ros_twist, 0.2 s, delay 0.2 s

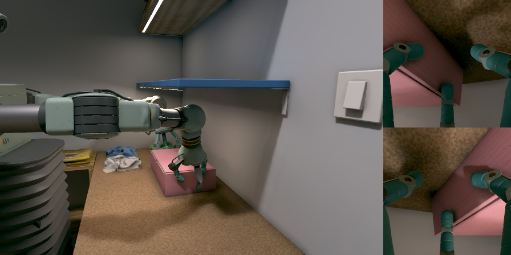R 666 -75 67, 14 31 -94, -14 95 30, 65, tips 0 -41 147, 35 21 146, -35 20 147. L 634 314 70, 19 -29 -94, -2 95 -30, 66, tips 0 41 147, 36 -20 147, -36 -20 147. Base. Camera 478 -830 385, 23 96 -17, 97 -23 1

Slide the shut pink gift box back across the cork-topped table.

right_twist: {linear: {x: -0.002, y: 0.001, z: 0.002}, angular: {x: 0.00, y: 0.00, z: 0.00}}
right_gripper: {position: 0.068}
right_thumb: {thumb_x: 0.000, thumb_y: 0.000, thumb_z: 0.000}
right_index: {index_x: 0.000, index_y: 0.000, index_z: 0.000}
right_middle: {middle_x: 0.000, middle_y: 0.000, middle_z: 0.000}
left_twist: {linear: {x: -0.002, y: 0.000, z: 0.001}, angular: {x: 0.00, y: 0.00, z: 0.00}}
left_gripper: {position: 0.068}
left_thumb: {thumb_x: 0.000, thumb_y: 0.000, thumb_z: 0.000}
left_index: {index_x: 0.000, index_y: 0.000, index_z: 0.000}
left_middle: {middle_x: 0.000, middle_y: 0.000, middle_z: 0.000}
cmd_vel: {linear: {x: 0.012, y: 0.006}, angular: {z: 0.00}}
